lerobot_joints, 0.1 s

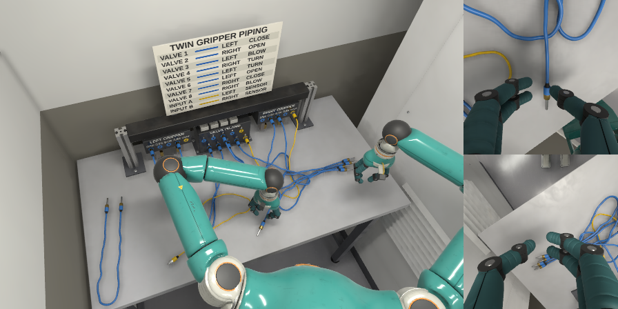R joints 129 69 -86 99 112 -92 -32, 499 -182 203, -1 0 -100, 1 100 0, 15, tips 0 -16 146, 12 16 146, -12 16 147. L joints 112 67 -84 129 93 -79 154, 391 137 55, 2 1 -100, -37 -93 -2, 24, tips 0 21 146, 12 -20 147, -12 -20 147. Torso joints 405. Base. Camera -127 199 1128, 57 7 -82, 14 -99 2
{"right_j1.pos": 129.3, "right_j2.pos": 69.2, "right_j3.pos": -85.8, "right_j4.pos": 98.8, "right_j5.pos": 112.4, "right_j6.pos": -92.5, "right_j7.pos": -32.3, "right_grip.pos": 12, "right_thumb_x.pos": 0.0, "right_thumb_y.pos": -16.2, "right_thumb_z.pos": 145.8, "right_index_x.pos": 11.5, "right_index_y.pos": 16.0, "right_index_z.pos": 146.2, "right_middle_x.pos": -11.5, "right_middle_y.pos": 15.9, "right_middle_z.pos": 146.6, "left_j1.pos": 112.1, "left_j2.pos": 66.8, "left_j3.pos": -83.8, "left_j4.pos": 128.6, "left_j5.pos": 93.2, "left_j6.pos": -79.4, "left_j7.pos": 154.0, "left_grip.pos": 19, "left_thumb_x.pos": 0.0, "left_thumb_y.pos": 21.2, "left_thumb_z.pos": 145.6, "left_index_x.pos": 11.5, "left_index_y.pos": -20.2, "left_index_z.pos": 146.9, "left_middle_x.pos": -11.5, "left_middle_y.pos": -19.8, "left_middle_z.pos": 146.7, "t1.pos": 405.3, "forward.pos": 0.0, "left.pos": 0.0, "turn_left.pos": 0.0}

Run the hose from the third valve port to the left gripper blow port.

{"right_j1.pos": 129.3, "right_j2.pos": 69.2, "right_j3.pos": -85.8, "right_j4.pos": 98.8, "right_j5.pos": 112.4, "right_j6.pos": -92.5, "right_j7.pos": -32.3, "right_grip.pos": 12, "right_thumb_x.pos": 0.0, "right_thumb_y.pos": -16.7, "right_thumb_z.pos": 145.6, "right_index_x.pos": 11.5, "right_index_y.pos": 16.8, "right_index_z.pos": 147.0, "right_middle_x.pos": -11.5, "right_middle_y.pos": 16.5, "right_middle_z.pos": 147.1, "left_j1.pos": 109.9, "left_j2.pos": 65.2, "left_j3.pos": -85.0, "left_j4.pos": 129.9, "left_j5.pos": 89.8, "left_j6.pos": -77.8, "left_j7.pos": 161.4, "left_grip.pos": 20, "left_thumb_x.pos": 0.0, "left_thumb_y.pos": 22.0, "left_thumb_z.pos": 145.5, "left_index_x.pos": 11.5, "left_index_y.pos": -21.2, "left_index_z.pos": 146.9, "left_middle_x.pos": -11.5, "left_middle_y.pos": -20.9, "left_middle_z.pos": 146.7, "t1.pos": 405.3, "forward.pos": 0.1, "left.pos": 0.0, "turn_left.pos": 0.0}
